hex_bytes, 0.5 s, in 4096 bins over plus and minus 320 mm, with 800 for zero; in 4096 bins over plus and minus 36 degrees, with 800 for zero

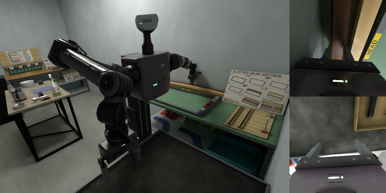R -105 398 342, 0 100 0, -73 0 -69, 110. L 501 590 1586, 0 100 0, -71 0 -70, 38. Base. Camera 1441, -4 40 91, 100 9 0

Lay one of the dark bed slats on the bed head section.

800800800800800800000801807798800800800FC9800800800
